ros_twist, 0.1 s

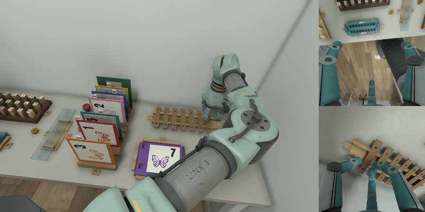R 402 -694 51, 0 0 -100, 41 91 0, 21, tips 0 -36 147, 8 5 146, -8 5 147. L 484 165 328, 0 0 -100, 0 -100 0, 142, tips 0 82 147, 71 -41 147, -71 -41 147. Base. Camera 13 -316 595, 65 -26 -71, -32 -94 5

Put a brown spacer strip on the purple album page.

right_twist: {linear: {x: -0.001, y: 0.004, z: -0.039}, angular: {x: 0.00, y: 0.00, z: 0.00}}
right_gripper: {position: 0.021}
right_thumb: {thumb_x: 0.000, thumb_y: 0.000, thumb_z: 0.000}
right_index: {index_x: 0.000, index_y: 0.000, index_z: 0.000}
right_middle: {middle_x: 0.000, middle_y: 0.000, middle_z: 0.000}
left_twist: {linear: {x: 0.000, y: 0.000, z: 0.000}, angular: {x: 0.00, y: 0.00, z: 0.00}}
left_gripper: {position: 0.142}
left_thumb: {thumb_x: 0.000, thumb_y: 0.000, thumb_z: 0.000}
left_index: {index_x: 0.000, index_y: 0.000, index_z: 0.000}
left_middle: {middle_x: 0.000, middle_y: 0.000, middle_z: 0.000}
cmd_vel: {linear: {x: 0.000, y: 0.000}, angular: {z: 0.00}}
